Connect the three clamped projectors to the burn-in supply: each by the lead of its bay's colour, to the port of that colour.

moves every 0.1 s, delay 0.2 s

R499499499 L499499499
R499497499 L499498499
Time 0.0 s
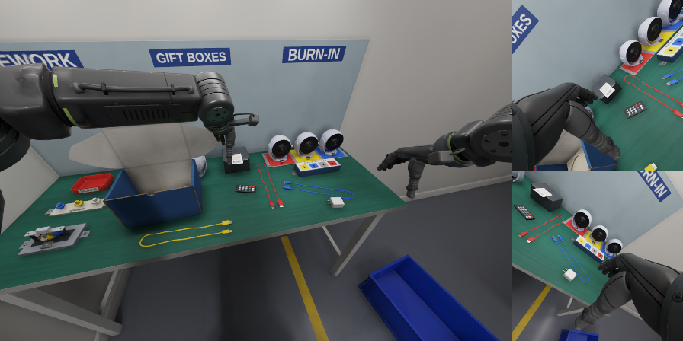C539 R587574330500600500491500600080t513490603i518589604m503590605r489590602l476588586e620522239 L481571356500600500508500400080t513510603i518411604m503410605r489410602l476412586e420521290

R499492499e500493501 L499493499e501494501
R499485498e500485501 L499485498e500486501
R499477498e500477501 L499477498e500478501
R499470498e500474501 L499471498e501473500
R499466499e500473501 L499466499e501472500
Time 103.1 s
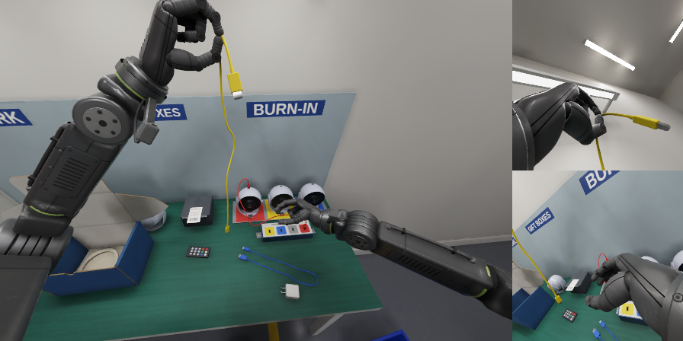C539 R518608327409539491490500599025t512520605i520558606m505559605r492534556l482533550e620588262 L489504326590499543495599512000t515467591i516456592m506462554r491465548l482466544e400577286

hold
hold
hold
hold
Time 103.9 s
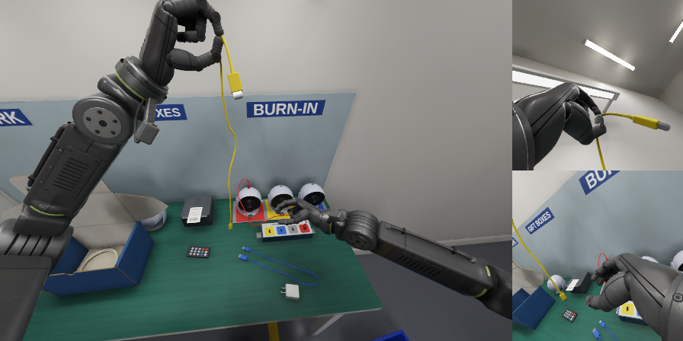C539 R518608327409539491490500599025t512520605i520558606m505559605r492534556l482533550e620588262 L489504326590500543495599512000t515467591i516456592m506462554r491465548l482466544e400577286

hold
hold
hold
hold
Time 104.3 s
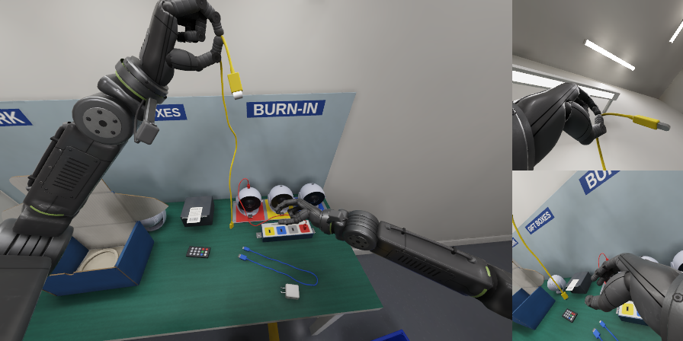C539 R518608327409539491490500599025t512520605i520558606m505559605r492534556l482533550e620588262 L489504326590500543495599512000t515467591i516456592m506462554r491465548l482466544e400577286

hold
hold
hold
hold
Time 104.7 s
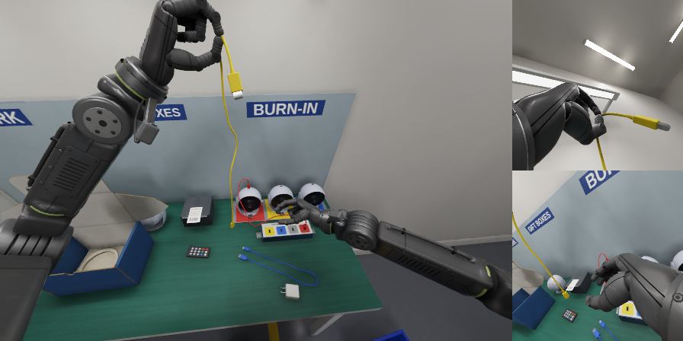C539 R518608327409539491490500599025t512520605i520558606m505559605r492534556l482533550e620588262 L489504326590499543495599512000t515467591i516456592m506462554r491465548l482466544e400577286

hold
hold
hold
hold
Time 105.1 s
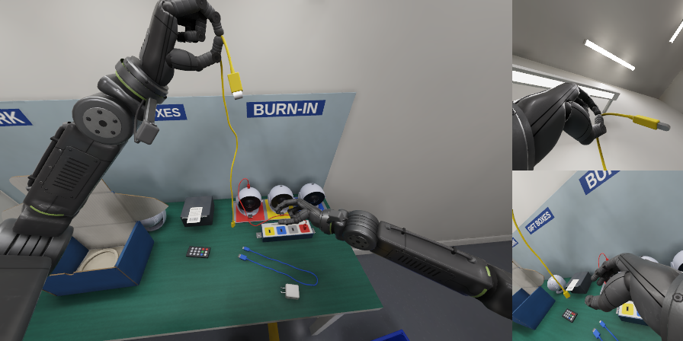C539 R518608327409539491490500599025t512520605i520558606m505559605r492534556l482533550e620588262 L489504326590499543495599512000t515467591i516456592m506462554r491465548l482466544e400577286

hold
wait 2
R499497499500499500500
R495485502500496501500
R489471505499492501500
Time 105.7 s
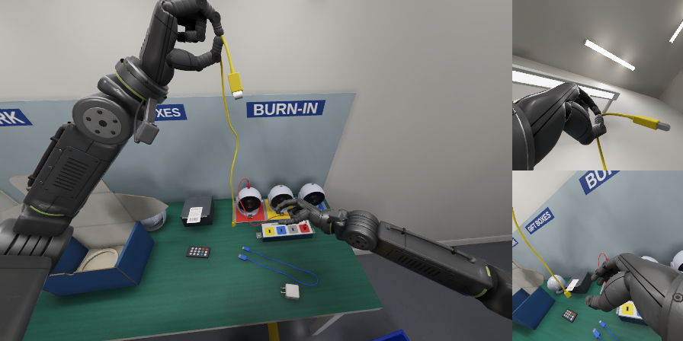C539 R518608327409539491490500599025t512520605i520558606m505559605r492534556l482533550e620588262 L489504326590500543495599512000t515467591i516456592m506462554r491465548l482466544e400577286

R483455509499487501500
R478445511499483501500
R474445512499479501500 L499499498
R472453512499477502500
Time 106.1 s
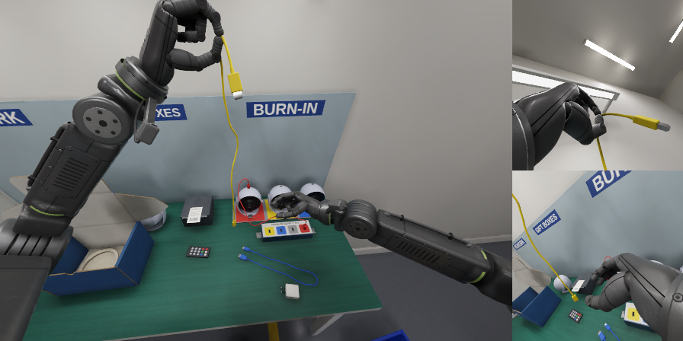C539 R515600329409538483482501598025t512520605i520558606m505559605r492534556l482533550e619585268 L489504326590500543495599512000t515467591i516456592m506462554r491465548l482466544e400577286

R470472512499476502500
R470493512498476502500
R469517512498476502500
R470537512498477502500
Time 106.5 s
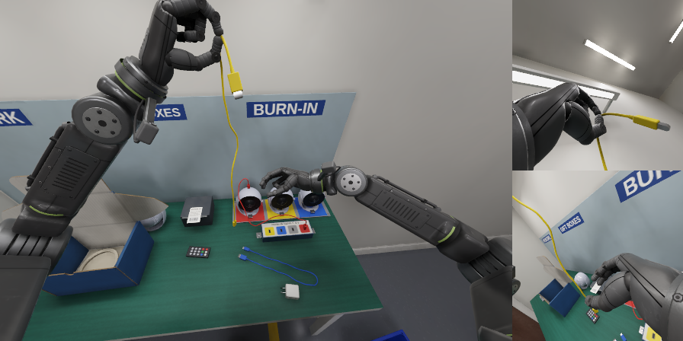C539 R507585333416537460458502591025t512520605i520558606m505559605r492534556l482533550e610586282 L489504326590500543495599512000t515467591i516456592m506462554r491465548l482466544e400577286

R473553511499479502500
R476562509499482502500
R478566508500484501500
R480565506500486501500
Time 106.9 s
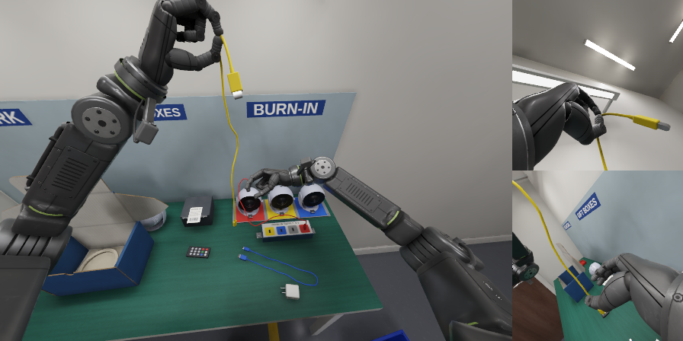C539 R497594337430534438435503576025t512520605i520558606m505559605r492534556l482533550e593596292 L489504326590500543495599512000t515467591i516456592m506462554r491465548l482466544e400577286

R484556505500488500500
R487544504500491500500
R492527502
R497513500
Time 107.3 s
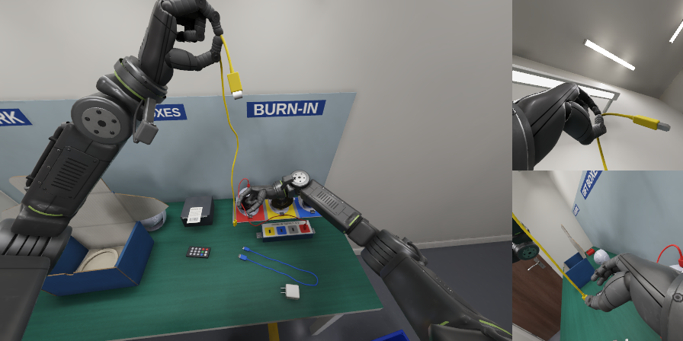C539 R491616339441532426422502562025t512520605i520558606m505559605r492534556l482533550e576604296 L489504326590499543495599512000t515467591i516456592m506462554r491465548l482466544e400577285

R500504499
hold
hold
R500499499500499500500
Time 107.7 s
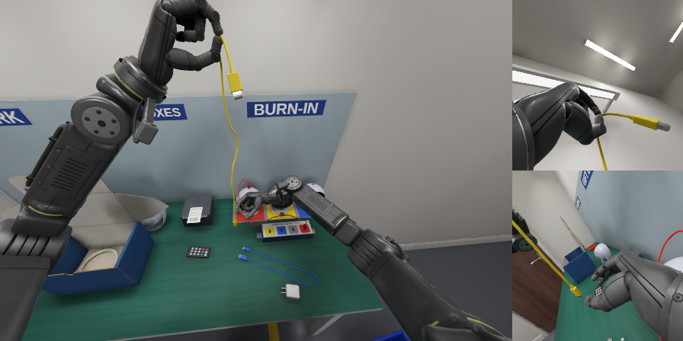C539 R489623340445532423419502559025t512520605i520558606m505559605r492534556l482533550e571605297 L489504326590499543495599512000t515467591i516456592m506462554r491465548l482466544e400577285

hold
hold
hold
hold
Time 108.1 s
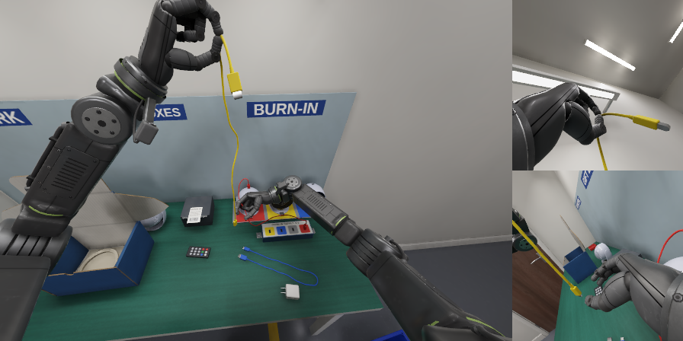C539 R489623340445532423419502558025t512520605i520558606m505559605r492534556l482533550e570605297 L489504326590499543495599512000t515467591i516456592m506462554r491465548l482466544e400577286

hold
R502499499
R502499500
hold
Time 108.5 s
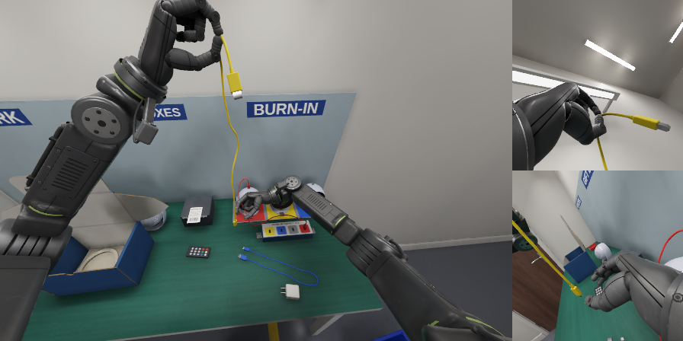C539 R489623340446532423419502558025t512520605i520558606m505559605r492534556l482533550e570605297 L489504326590499543495599512000t515467591i516456592m506462554r491465548l482466544e400577286

hold
hold
R497497491501500500500t500502500i500498500m500498500
R494494484503500500500t501506499i500496499m500498499r500500499e509502496
R492493481t500501500i500498500m500498500e510503495
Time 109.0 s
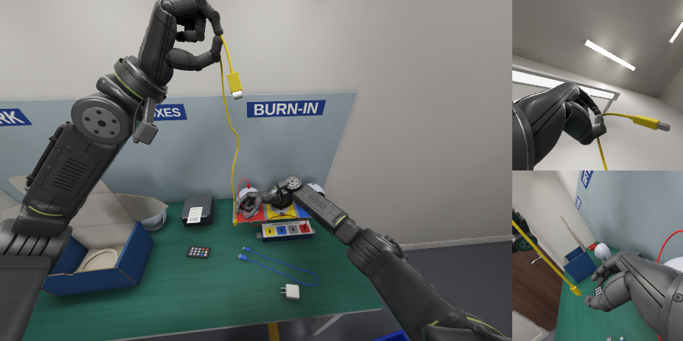C539 R489623340446532423419502558025t512520605i520558606m505559605r492534556l482533550e570605297 L489504326590499543495599512000t515467591i516456592m506462554r491465548l482466544e400577285

R492494483502500501500e507503496
R491497485t500498500i500501500
R492498486
R494499490
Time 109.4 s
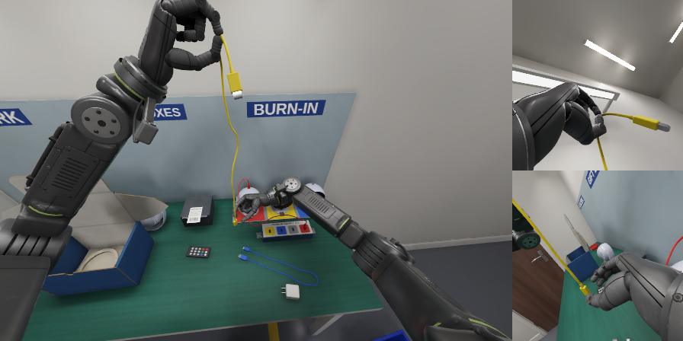C539 R487621335445534424419500558021t513523604i520556605m505557605r492534555l482533550e574606295 L489504326590499543495599512000t515467591i516456592m506462554r491465548l482466544e400577286

hold
hold
hold
hold
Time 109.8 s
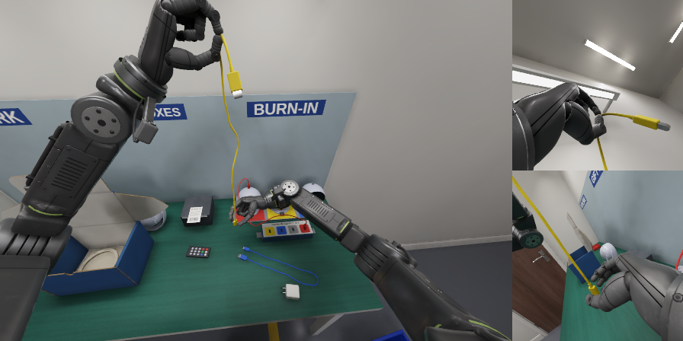C539 R484621332445534424419500558022t513522604i520556605m505557605r492534555l482533550e575607294 L489504326590499543495599512000t515467591i516456592m506462554r491465548l482466544e400577286

Rt500504500i500496500m500496500
Rm500495500
Rt500504500i500495500m500495500
Rt500504500i500495500m500495500
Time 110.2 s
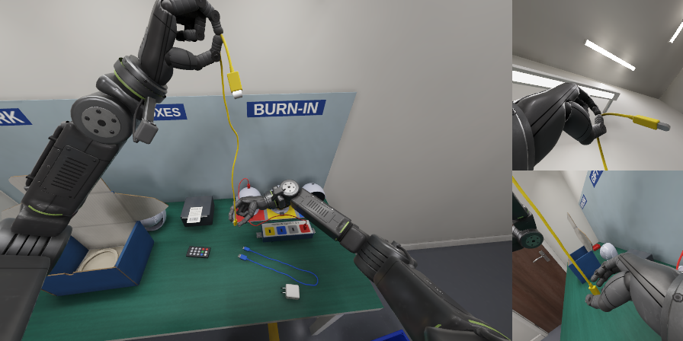C539 R484621332445534424419500558021t513522604i520556605m505556605r492534555l482533550e574607294 L489504326590499543495599512000t515467591i516456592m506462554r491465548l482466544e400577286

Ri500495500m500495500
Rt500504500i500495500m500495500
Rt500504500i500495500m500495500
Rt500504500i500495500m500495500
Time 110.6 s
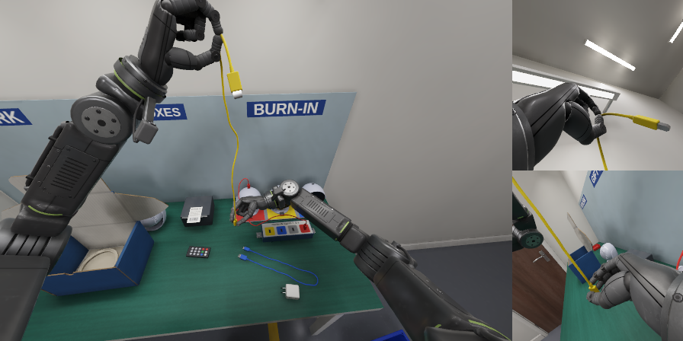C539 R484621332445534424419500558009t513527604i520550605m505549605r492534555l482533550e574607294 L489504326590499543495599512000t515467591i516456592m506462554r491465548l482466544e400577286

Rt500499500i500495500m500495500
Rt500505498i499498499m500498498
Rt501512496i498496498m499496497r500501498l500500498
Rt502519493i498495497m499495496r500500497l501500498
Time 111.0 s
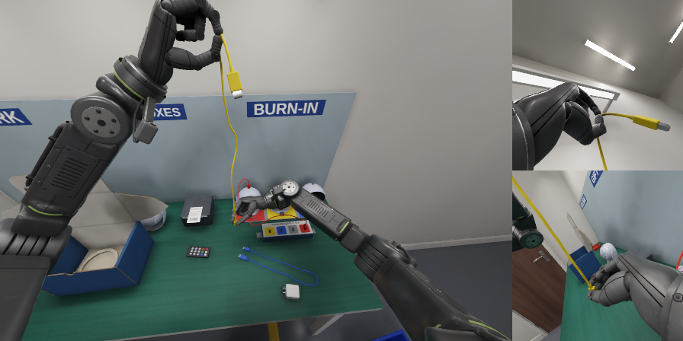C539 R484621332445534424419500558004t513528605i520545606m505545606r492534555l482533550e574607294 L489504326590499543495599512000t515467591i516456592m506462554r491465548l482466544e400577286

Ri499494497
Ri499492496m500492496r500500498l501501498
Rt501515495i498491496r500500498
Rr500500498l500500498
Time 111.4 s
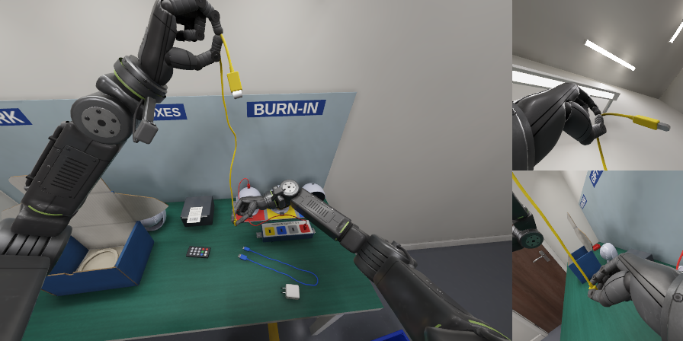C539 R484621332445534424419500558001t513531604i520546606m505545605r492534553l482533548e574607294 L489504326590499543495599512000t515467591i516456592m506462554r491465548l482466544e400577286

Ri498492497r500500498l500500498
hold
Rr500500498l500500498
B503506500
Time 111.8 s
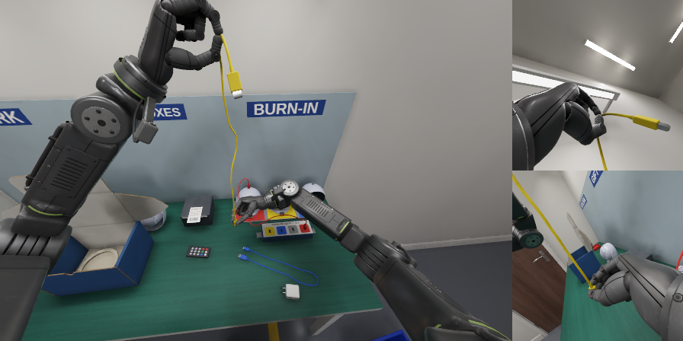C539 R484621332445534424419500558001t513531604i520546605m506545605r492534551l482533546e574607294 L489504326590499543495599512000t515467591i516456592m506462554r491465548l482466544e400577286

B510518500
Rr500501499l500501499 B518531500
B524541501
B527546502
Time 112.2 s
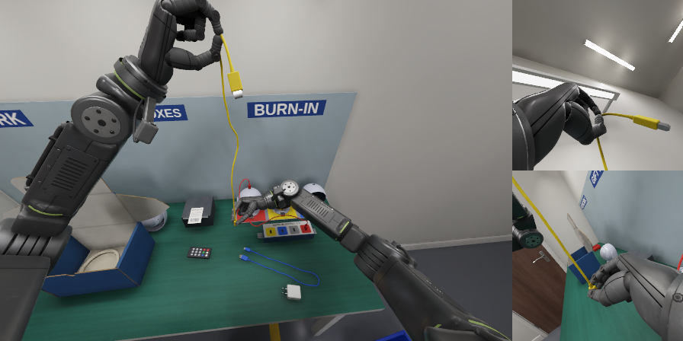C539 R483621332445534424419499558001t513531604i520546605m506545605r492534549l482533544e572607295 L489503326590500543494599512000t515467591i516456592m506462554r491465548l482466544e397577287

B526546501
Rt502515494r500501499l500501499 B522540501
B516529500
B509514500
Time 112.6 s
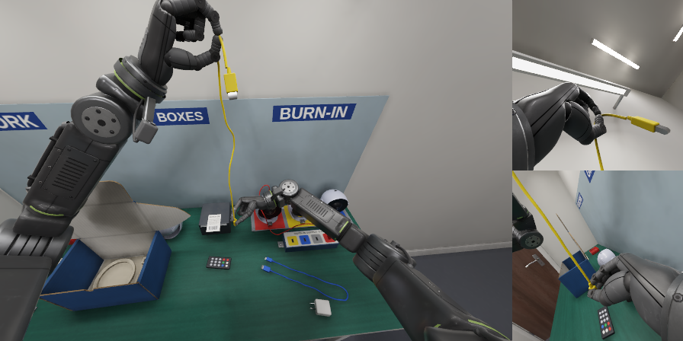C540 R485621332445534423419500558001t513531604i520546605m506545605r492535548l482534544e576607293 L489504326590499543495599512000t515467591i516456592m506462554r491465548l482466544e401577285

hold
hold
hold
hold
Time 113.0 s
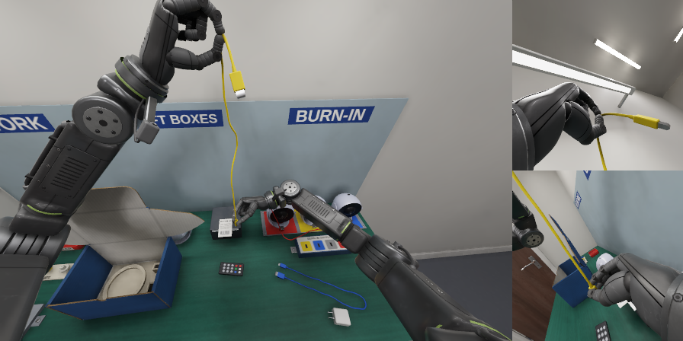C540 R486621331445534424419500558001t513531604i520546605m506545605r492535547l482535543e577607293 L490504326590499543495599512000t515467591i516456592m506462554r491465548l482466544e401576285

hold
hold
hold
hold
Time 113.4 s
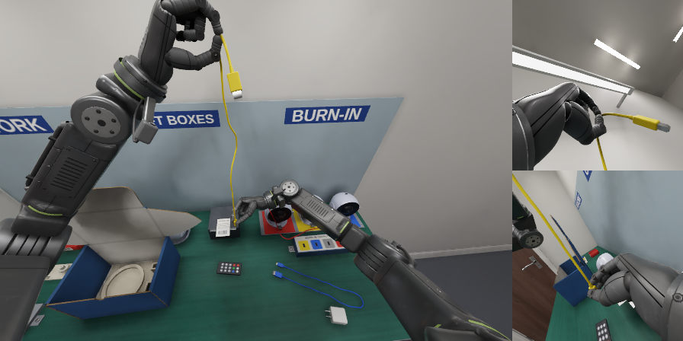C539 R484621332445534424419500558001t513531604i520546605m506545605r492535547l482535543e574607294 L489504326590499543495599512000t515467591i516456592m506462554r491465548l482466544e400577286

hold
hold
hold
hold
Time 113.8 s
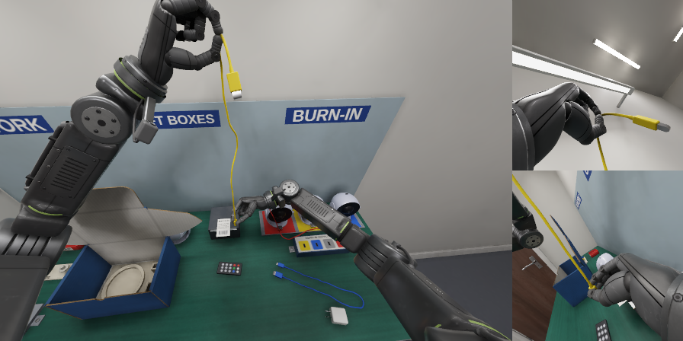C539 R484621332445534424419500558001t513531604i520546605m506545605r492535547l482535543e574607294 L489504326590499543495599512000t515467591i516456592m506462554r491465548l482466544e400577286

hold
R507495502500502500500 L503508499496501502500
R514490505501504500500 L505518501492503505500
R523485509501507500500 L508529503487505507500
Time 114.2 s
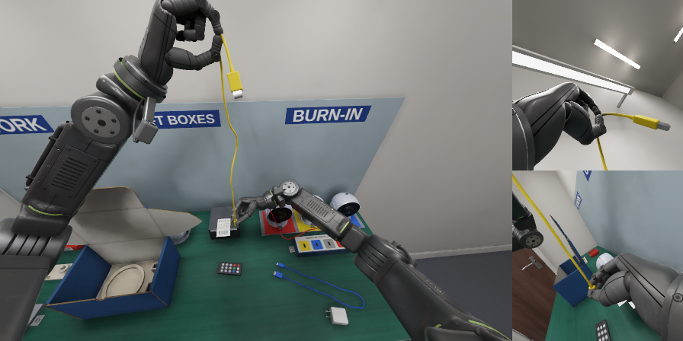C539 R484621332445534424419500558001t513531604i520546605m506545605r492535547l482535543e574607294 L489504326590499543495599512000t515467591i516456592m506462554r491465548l482466544e400577286

R528481511502508500500 L510537505483506509500
R533478514501510501500 L511541506481507510500
R535476515502511501500 L511543506480507511500
R537476516502511501500 L510544507480507511500e497503496
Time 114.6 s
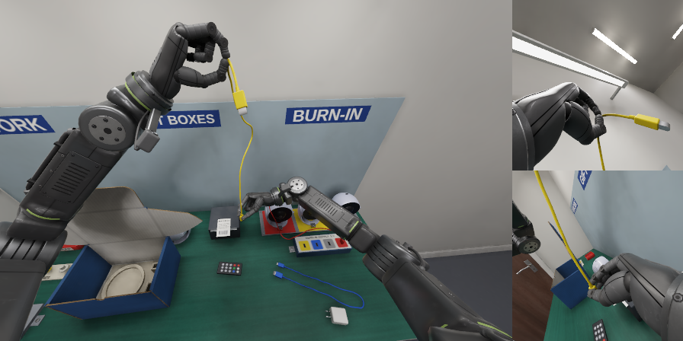C539 R490617335440535428423499563001t513531604i520546605m506545605r492535547l482535543e580605293 L491513327592511539489599499000t515467591i516456592m506462554r491465548l482466544e398578284

R538477516502511500500 L510544507480506511500
R538479517501511500500 L510545507480505511500
R539481517501512500500 L510545507480504512500
R539484517502512501500e523488490 L510546508480503512500
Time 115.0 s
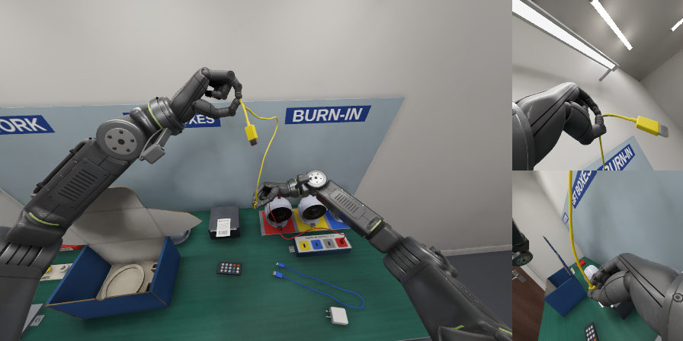C539 R502609341431536437432497573001t513531604i520546605m506545605r492535547l482535543e590602290 L495528330592530526476594478000t515467591i516456592m506462554r491465548l482466544e396579282

R540487517502512501500 L511547508481502513500
R541490517502513501500 L511548508481501513500
R541493518502513500500 L511548508481500513500
R541496518502513500500 L511549507481498513500
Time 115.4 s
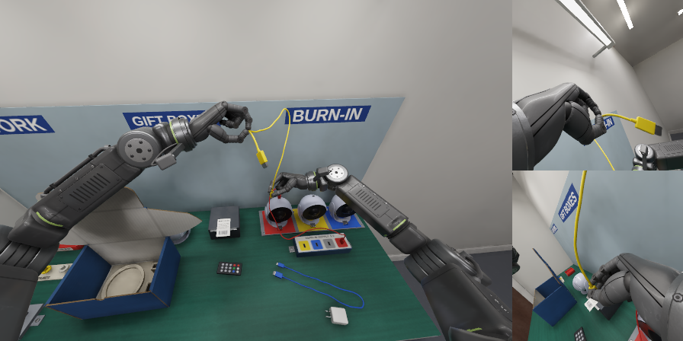C539 R515604348423537448443496582001t513531604i520546605m506545605r492535547l482535543e598598286 L498545332588547513462583458000t515467591i516456592m506462554r491465548l482466544e395578281

R541499518502513500500 L511550507481497513500e504490507
R541502517502513500500 L511550508482496514500
R541505517502513500500 L512550508482494514500
R541508518502513500500 L512551508483493515500
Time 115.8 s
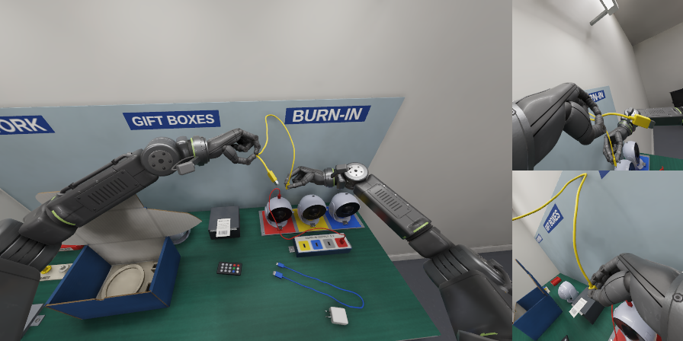C539 R529602355416538461456493590001t513531604i520546605m506545605r492535547l482535543e604596282 L502562335579561501452565441000t515467591i516456592m506462554r491465548l482466544e396575283

R539511517502512500500 L512553508484491515500
R538514517502512500500e504500494 L512555508485490515500
R537516516502512500500 L512556508486488515500
R536517515502512500500 L513556507488487515500
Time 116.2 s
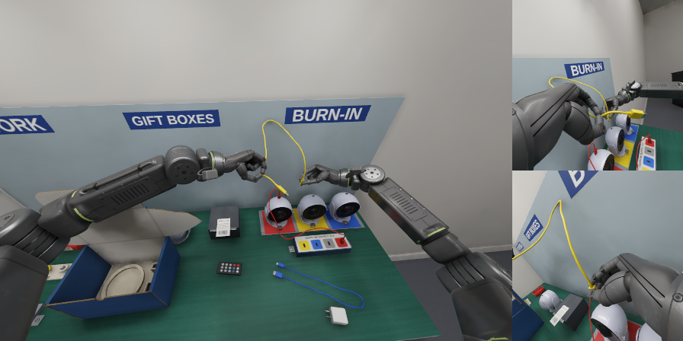C539 R543604362411538475470491595001t513531604i520546605m506545605r492535547l482535543e607596278 L506581338569572493448542426000t514467591i516456592m506462554r491465548l482466544e400574287

R533518514502511500500 L513557507490485515500
R527518511501509500500 L513557507491484515500
R520517509501507500500 L513556508492483514500
R514518506501505500500 L513556508493483514500
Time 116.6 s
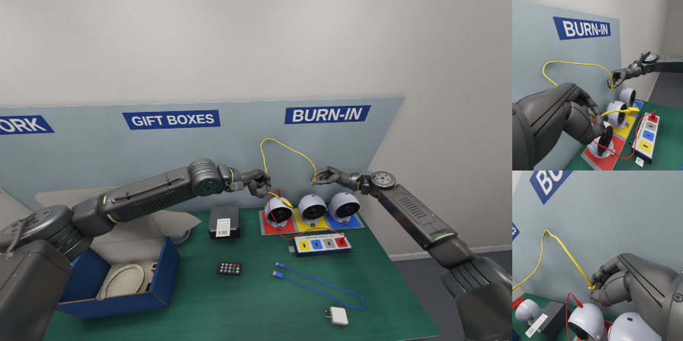C539 R555610368408538489483489598001t513531604i520546605m506545605r492535547l482535543e608597276 L510601341556582490454521414000t514467591i516456592m506462554r491465548l482466544e407577291

R509519503 L512554507494484514500e535518510
R504520501 L510547505495486512500e532515508
R501518500500501500500 L508537504496489510500e527511506
R499512499 L505522502498493506500
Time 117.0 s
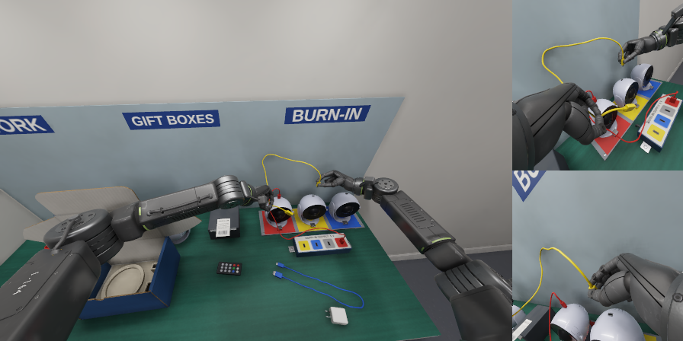C539 R561617371408538495490488599001t513531604i520546605m506545605r492535547l482535543e606599276 L514620344544589491470506405000t514467591i516456592m506462554r491465548l482466544e418584295

hold
hold
L499500498
hold
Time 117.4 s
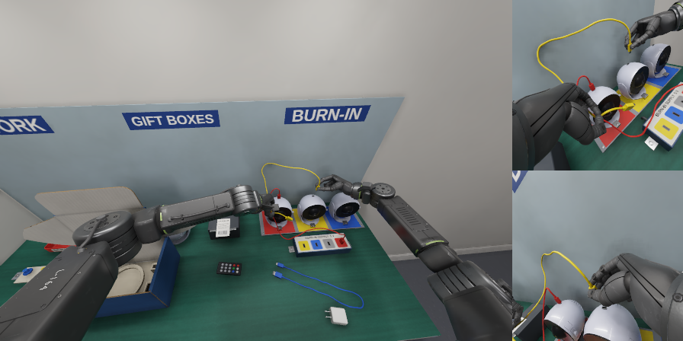C540 R562622372407538496491488599001t513531604i520546605m506545605r492535547l482535543e604601277 L516630346537593492479500402000t514467591i516456592m506462554r491465548l482466544e424588296

hold
hold
hold
hold
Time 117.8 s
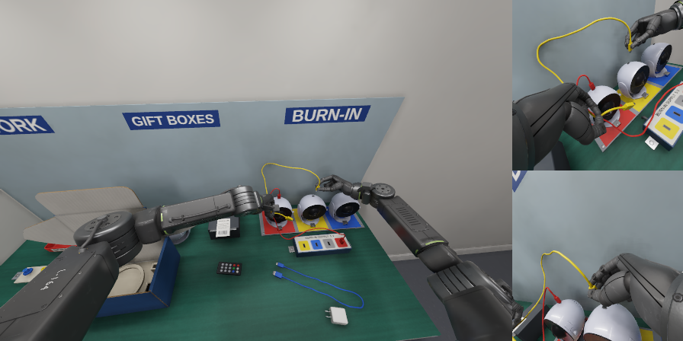C539 R562622372408538496491488599001t513531604i520546605m506545605r492535547l482535543e604601277 L516631346537593492479500402000t514467591i516456592m506462554r491465548l482466544e425588296

R497498498 L498499500
hold
hold
hold
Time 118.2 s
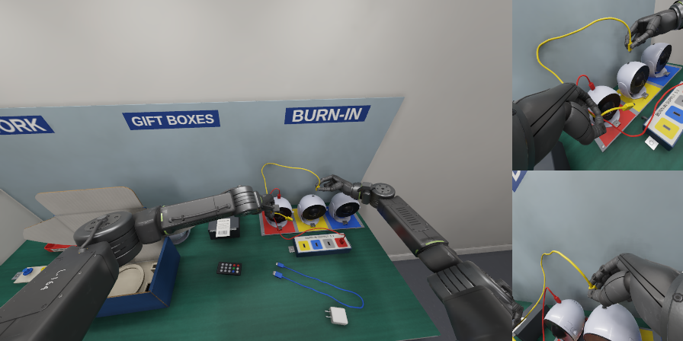C539 R562622372408538496491488599001t513531604i520546605m506545605r492535547l482535543e604601277 L516631346537593492479500402000t514467591i516456592m506462554r491465548l482466544e424588296

hold
R498504500499502500500
R497510501497503501500
R497515502495504502500
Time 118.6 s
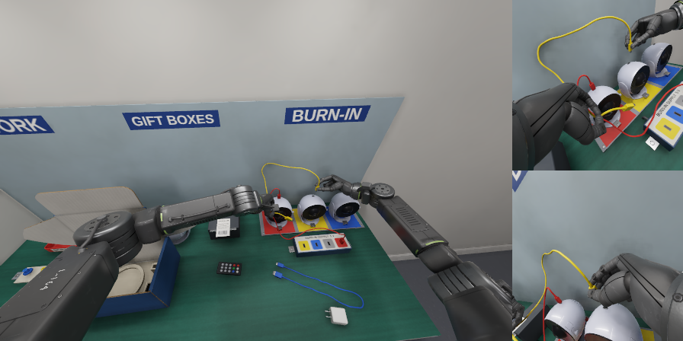C539 R561622372408538496491488599001t513531604i520546605m506545605r492535547l482535543e604601276 L516630346537593492479500402000t514467591i516456592m506462554r491465548l482466544e424588296

R497515503495504502500
R497514502496503502500
R498512501
R498508499499501500500
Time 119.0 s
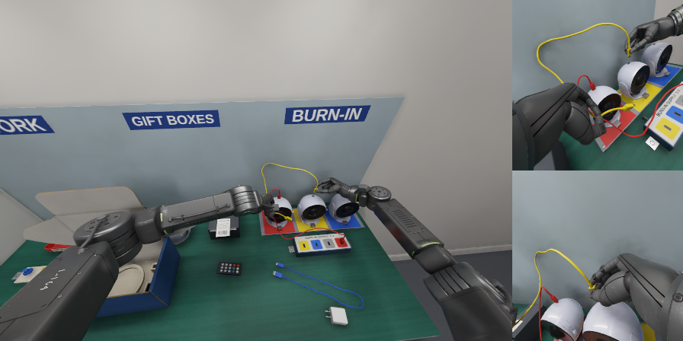C539 R561626373407536498495493600001t513531604i520546605m506545605r492535547l482535543e602603277 L516630346537593492479500402000t514467591i516456592m506462554r491465548l482466544e424588296

hold
R499500499
hold
hold
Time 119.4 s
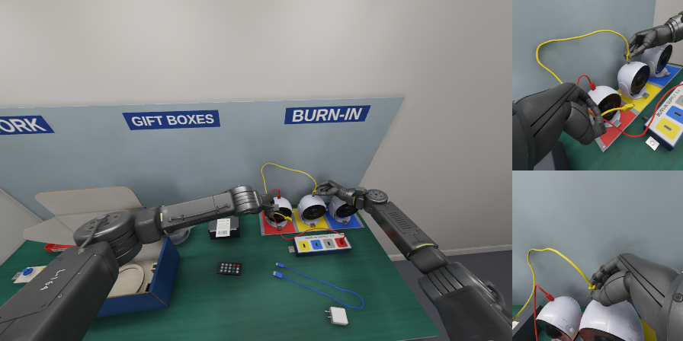C539 R560630373406535498496495600001t513531604i520546605m506545605r492535547l482535543e601604277 L516630346537593492479500402000t514467591i516456592m506462554r491465548l482466544e424588296

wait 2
R499499498
R498500498
R498502499
R499503499
R499502499
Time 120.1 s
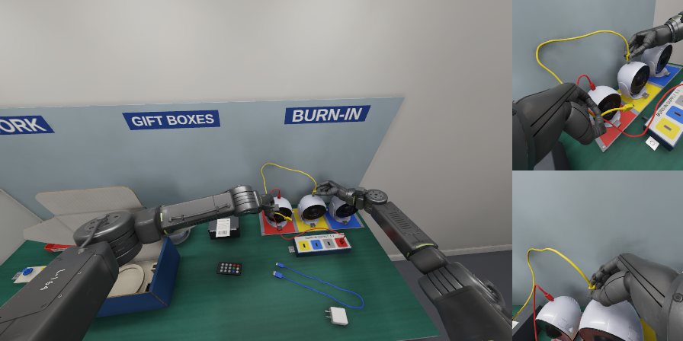C539 R560630373406535498496495600001t513531604i520546605m506545605r492535547l482535543e601604277 L516630346537593492479500402000t514467591i516456592m506462554r491465548l482466544e424588296

hold
hold
R499501498
Rt504528486i496486494m498485492l500500501
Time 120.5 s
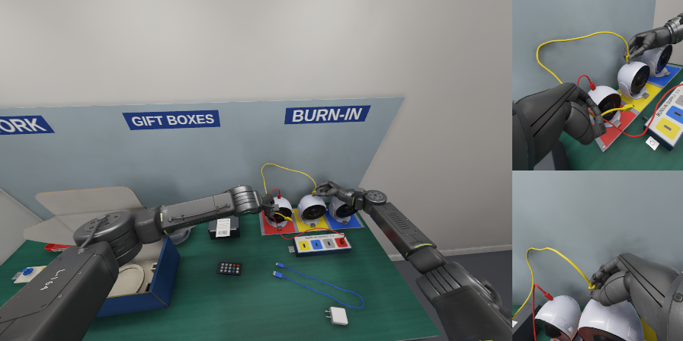C539 R560631373406535498496495600001t514531604i520546605m506545605r492535547l482535543e600605278 L516630346537593492479500402000t514467591i516456592m506462554r491465548l482466544e425588296

R499501498t507542469i494478487m497478484r499500501
R499501497t509546460i493473483m497474480r499501500
R499502496500503500500i495471481m498473480l501500500
R499503495500506500500t508544462
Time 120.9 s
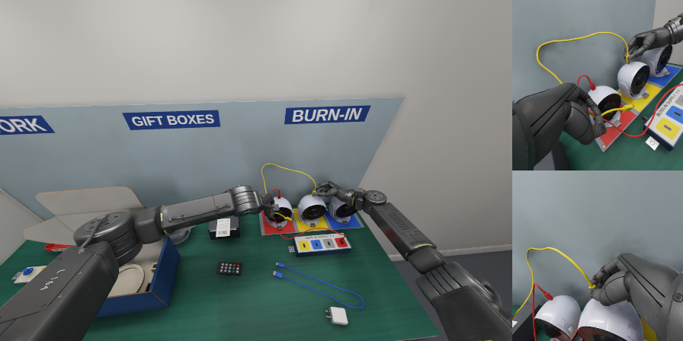C539 R560631373406535499496494600000t514533604i518546605m505545605r492535547l481535543e600605278 L516631346537593492479500402000t514467591i516456592m506462554r491465548l482466544e425588296

R499504495500508500500i492471482
R499505494500508500500m498473479l500500499
R499506494499507499500
R499506494499506499500t506542464i492470481m497472478
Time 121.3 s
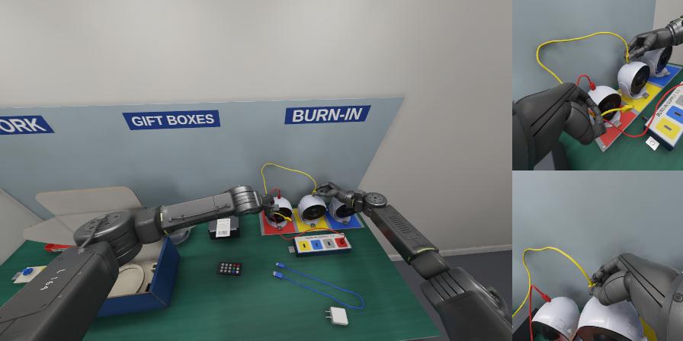C539 R560631373406535504502494600000t515534603i520547606m505546606r491536547l482535543e602606275 L516631346537593492479500402000t514467591i516456592m506462554r491465548l482466544e425588296

R499507495499505499500
R499508495499504500500
Rt506542462i492470481m497472479
R498506496
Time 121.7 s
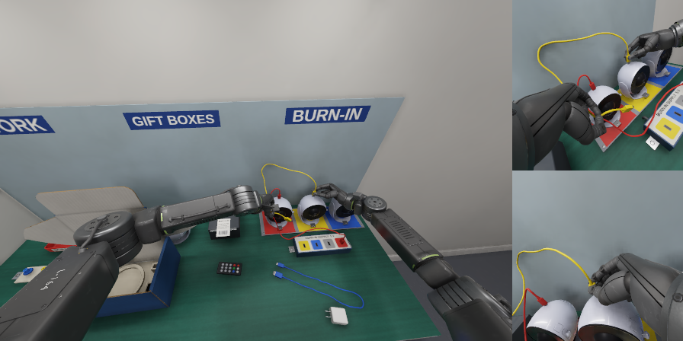C539 R561632373407535511510494599000t516535602i521547606m506547606r491536547l482535543e603607271 L516631346537593492479500402000t514467591i516456592m506462554r491465548l482466544e425588296

hold
hold
R498504496499498499500
R498504496499496499500
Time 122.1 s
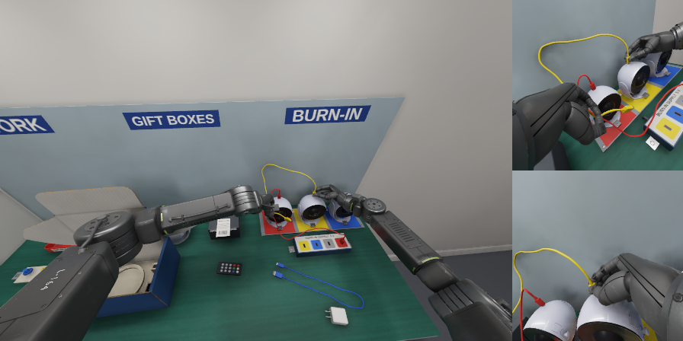C539 R561633373407535513512494599000t515536602i521548606m506547606r491536547l482535543e603607270 L516631346537593492479500402000t514467591i516456592m506462554r491465548l482466544e425588296

R498505496499495500500e497498508
R498506496499494500500
hold
hold
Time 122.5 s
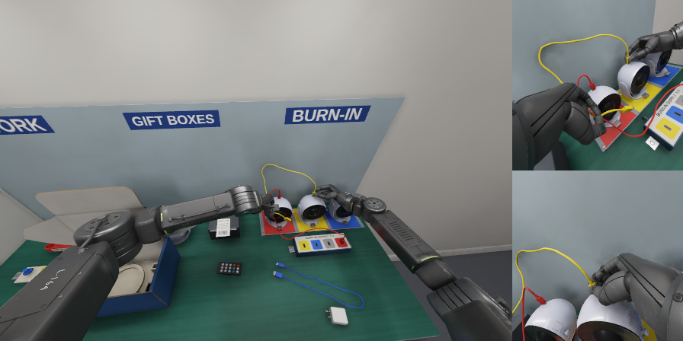C539 R561633372407535511509494599000t515536602i521548606m506548606r491536547l482535543e603607271 L516630346537593492479500402000t514467591i516456592m506462554r491465548l482466544e425588296

hold
hold
R498503497t506538470i493473484m497473482r500500499
R498500498t504533477i494476487m497477485
R499498498t502527484i495480490m498480488
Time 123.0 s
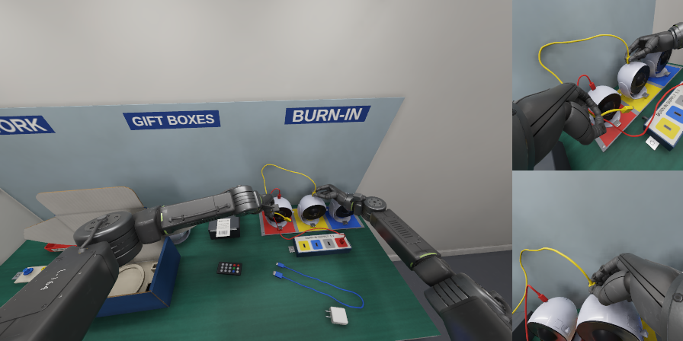C539 R561633373406534508506494600000t515536602i521548606m506548606r491536547l482535543e602606273 L516631346537593492479500402000t514467591i516456592m506462554r491465548l482466544e425588296

R499496498t501522489i496484493m498484491
R499496498t501520491i497485494m498485492
Rt502518492i497487495m499487493
Rt502517492i497489495m498488494
